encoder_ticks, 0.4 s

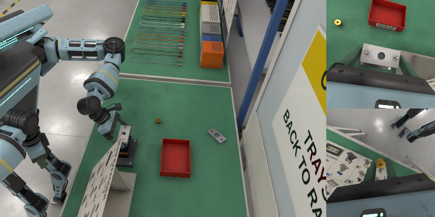R joints 116 43 -79 135 -78 98 -142, 329 -154 226, 0 0 -100, -81 59 0, 27. L joints 110 31 -102 119 -134 90 -74, 508 124 127, 59 14 -79, 23 -97 0, 103. Torso joints 447. Base. Camera 874 -534 1041, -20 68 -71, 95 32 4
3373,2538,1144,3579,1160,3158,438,27,3304,2396,893,3404,527,3070,1208,103,447,0,0,2048

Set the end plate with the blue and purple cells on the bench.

3373,2538,1144,3579,1160,3158,438,21,3304,2395,893,3404,527,3070,1209,80,447,0,0,2048
